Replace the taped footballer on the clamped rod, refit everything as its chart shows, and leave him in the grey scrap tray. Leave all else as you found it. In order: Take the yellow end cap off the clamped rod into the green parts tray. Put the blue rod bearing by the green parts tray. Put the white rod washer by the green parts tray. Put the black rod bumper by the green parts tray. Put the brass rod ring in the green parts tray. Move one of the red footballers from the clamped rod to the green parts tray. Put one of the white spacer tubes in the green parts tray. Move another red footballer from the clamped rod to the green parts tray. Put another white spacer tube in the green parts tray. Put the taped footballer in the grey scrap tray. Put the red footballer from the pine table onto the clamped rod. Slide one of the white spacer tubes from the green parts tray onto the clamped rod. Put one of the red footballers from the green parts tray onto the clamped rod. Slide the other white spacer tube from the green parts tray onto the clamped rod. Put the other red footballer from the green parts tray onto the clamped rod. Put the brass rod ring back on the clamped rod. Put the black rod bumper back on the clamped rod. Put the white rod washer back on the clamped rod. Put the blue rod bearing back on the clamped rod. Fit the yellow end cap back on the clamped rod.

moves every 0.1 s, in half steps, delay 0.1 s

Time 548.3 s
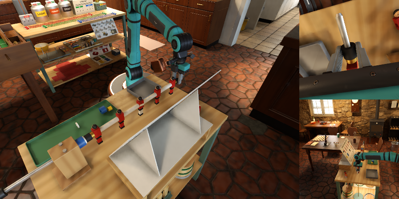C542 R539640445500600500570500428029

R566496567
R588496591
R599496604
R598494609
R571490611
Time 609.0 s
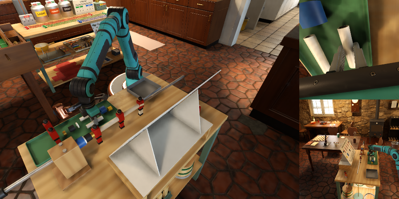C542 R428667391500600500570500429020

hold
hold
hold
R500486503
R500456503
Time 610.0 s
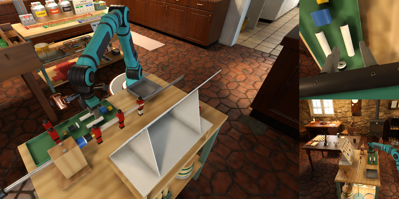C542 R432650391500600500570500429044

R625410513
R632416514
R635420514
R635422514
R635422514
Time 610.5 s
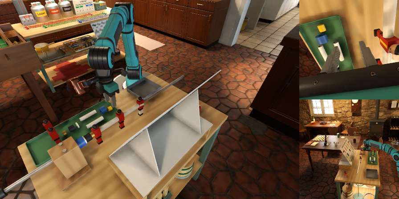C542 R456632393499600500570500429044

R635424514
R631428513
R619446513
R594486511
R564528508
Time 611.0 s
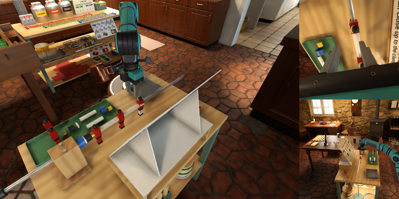C542 R482619395499600500570501429044

R534568505
R514586502
R504580504
R500562503
R500534503
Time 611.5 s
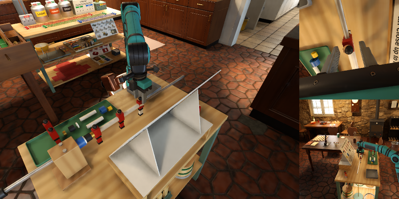C542 R489632396500600500570500429044

hold
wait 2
R497498503
hold
hold
R494498503
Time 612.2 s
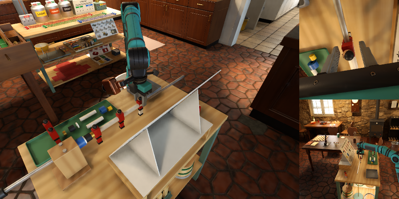C542 R489635396500600500570500429044

hold
hold
hold
hold
R499498501500500500468
hold
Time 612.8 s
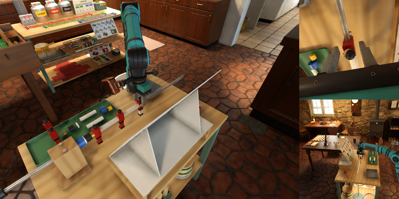C542 R488635396500600500570500429044

hold
hold
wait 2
R512496517
R537496540
R566496567
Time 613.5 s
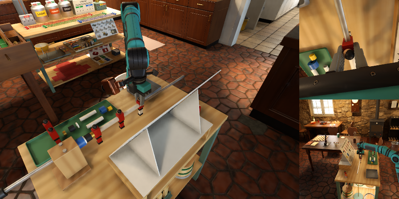C542 R488635396500600500570500429021

R588496591
R601498603
R608498610
R610496611
R610496611
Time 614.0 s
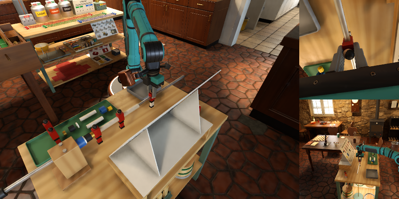C542 R505635412499600500570500429021

R610496611
R610498611
R611498613
R610496611
R610496611
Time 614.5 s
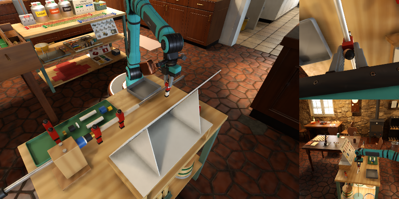C542 R527635434499600500570500429021

R608496613
R608498613
R610496614
R601494612
R584488609
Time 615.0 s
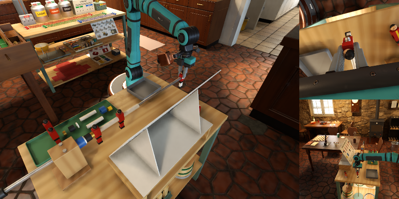C542 R549635456499600500570500429021

R544474608
R495456605
R443444595
R401446582
R374468558
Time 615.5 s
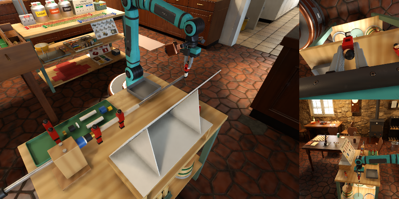C542 R557630477500600500570500429021

R361494531500500500500
R356518504499500501500
R351532483496500504500
R350538466489500512500
R350540452482498519500
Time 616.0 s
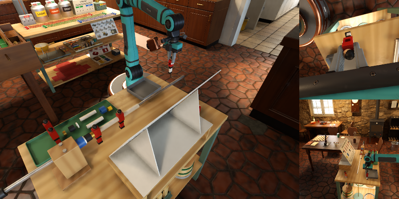C542 R530629483501600500570499429021

R352536438471498528500
R355532424462496538500
R364524416455496545500
R380516415452496548500
R404508424453496544500
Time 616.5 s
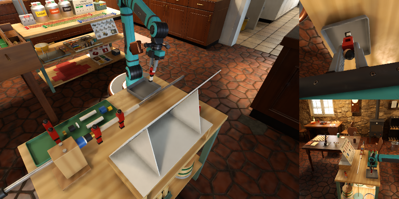C542 R501637471483597482571500430021

R429502436460496537500
R453498456471496528500
R475496474
hold
hold
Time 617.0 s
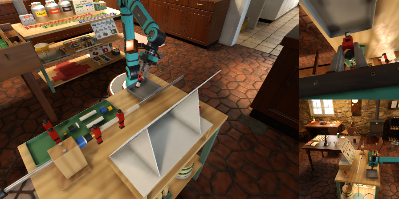C542 R487638459462583459573500432021

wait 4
R500498500
hold
hold
R501524501497500500508
R501550501
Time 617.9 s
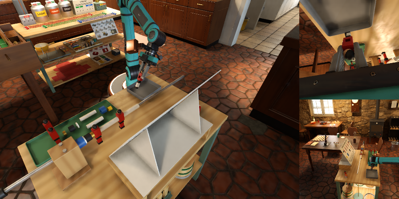C542 R487638458461582459573500432021

R504568504501500499500
R509566508507498493500
R516554518517498485508
R522544526525500477500
R525540532532500472508
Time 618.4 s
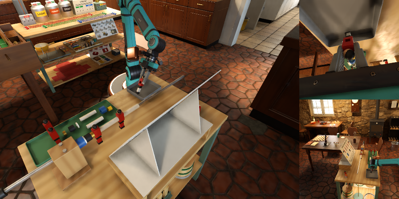C542 R488649459464584460573500432022

R526542530534500469500
R525544529536500468500
R522542526534500469500
R519544523533500468500
R518542519532500469500
